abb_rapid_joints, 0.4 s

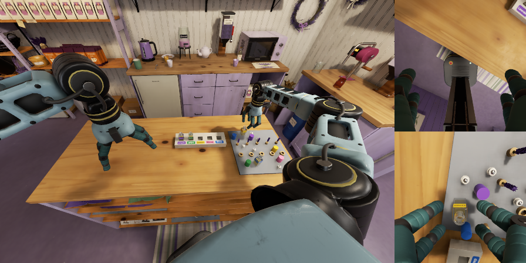R joints 61 79 -73 64 -90 78 4, 419 -599 108, 0 0 -100, -94 33 0, 42, tips 19 -29 131, 19 29 131, -19 29 131, -19 -29 131. L joints 104 18 -86 96 -76 97 -10, 409 8 313, 0 0 -100, 0 -100 0, 112, tips 19 66 131, 19 -66 131, -19 -66 131, -19 66 131. Torso joints 833. Head -33 47. Camera 112 -38 636, 57 -37 -73, -54 -84 0
T_ROB_R: MoveAbsJ [61.0,78.5,-72.9,64.2,-89.8,77.7,3.9], vmax, fine, tool0;
T_ROB_R: g_MoveTo 41.9;
T_ROB_R: Set_thumb [18.6,-29.1,131.0];
T_ROB_R: Set_index [18.6,29.0,130.8];
T_ROB_R: Set_middle [-18.6,28.8,130.9];
T_ROB_R: Set_ring [-18.6,-28.8,130.9];
T_ROB_L: MoveAbsJ [103.8,17.9,-86.0,96.1,-76.0,96.9,-10.5], vmax, fine, tool0;
T_ROB_L: g_MoveTo 111.7;
T_ROB_L: Set_thumb [18.6,66.1,131.0];
T_ROB_L: Set_index [18.6,-66.1,131.0];
T_ROB_L: Set_middle [-18.6,-66.1,131.0];
T_ROB_L: Set_ring [-18.6,66.1,131.0];
Set_torso [833.0];
Set_head [-32.9,47.1];

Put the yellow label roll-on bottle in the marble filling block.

T_ROB_R: MoveAbsJ [58.3,76.1,-73.9,60.7,-88.8,73.9,2.5], vmax, fine, tool0;
T_ROB_R: g_MoveTo 33.5;
T_ROB_R: Set_thumb [18.6,-25.1,130.5];
T_ROB_R: Set_index [18.6,24.0,130.3];
T_ROB_R: Set_middle [-18.6,22.8,130.4];
T_ROB_R: Set_ring [-18.6,-22.8,130.4];
